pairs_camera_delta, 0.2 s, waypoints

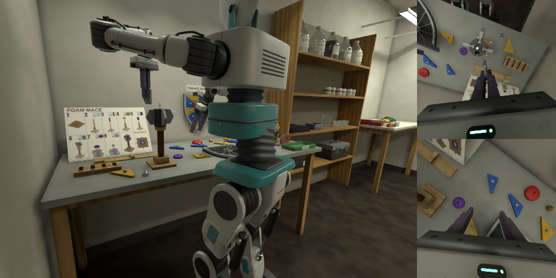R -75 -57 1167, -36 85 38, 50 -17 85, 78. L -303 -213 932, -4 98 22, -52 17 -84, 6. Base. Camera 1100, 3 -98 -21

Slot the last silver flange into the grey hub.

R: position x=+0 y=+0 z=+0 | L: position x=+15 y=-7 z=+10 rotation rx=-0.3 ry=+8.8 rz=+1.9 grip=-6
